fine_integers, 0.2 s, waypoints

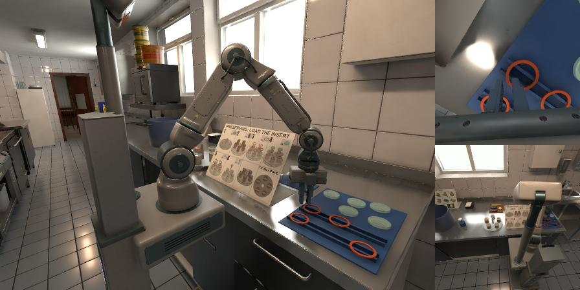R 403 -287 53, 0 0 -100, 69 -72 0, 13. Base. Camera -233 -610 429, 59 76 -25, 79 -62 -3
40302,-28740,5325,-29140,-11650,8,1326,0,0,0

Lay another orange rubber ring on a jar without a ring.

40403,-28756,4717,-29147,-11650,-5,1326,3,6,-1
